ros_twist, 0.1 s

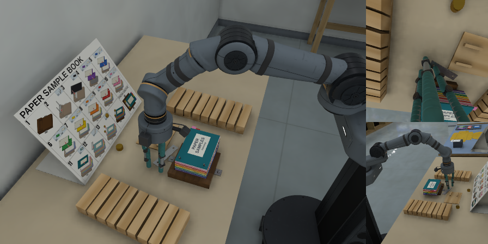R 682 124 21, 3 9 -100, 67 -74 -4, 36. Base. Camera 514 709 832, 9 -69 -72, -99 -13 0

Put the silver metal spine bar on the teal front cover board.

twist: {linear: {x: 0.026, y: 0.050, z: 0.000}, angular: {x: 0.00, y: 0.00, z: 0.00}}
gripper: {position: 0.036}
cmd_vel: {linear: {x: 0.000, y: 0.000}, angular: {z: 0.00}}
